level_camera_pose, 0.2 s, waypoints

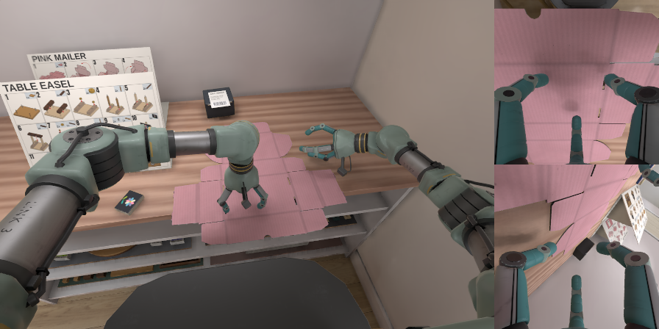R 208 552 569, -82 42 39, -42 -90 9, 70, tips 0 -43 147, 37 21 147, -37 21 147. L -16 585 376, 0 100 0, -79 0 -62, 95, tips 0 55 146, 48 -28 146, -48 -28 146. Base. Head -8 49. Camera 1404, 0 75 66, 100 0 0
R552638392418542539458410509070t500500500i500500500m500500500 L496646344500600500421500438095t500500500i500500500m500500500 B500500500 E500500

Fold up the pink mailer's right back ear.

R552639392418542539458410509070t500501500 L496650344500600500421500438095
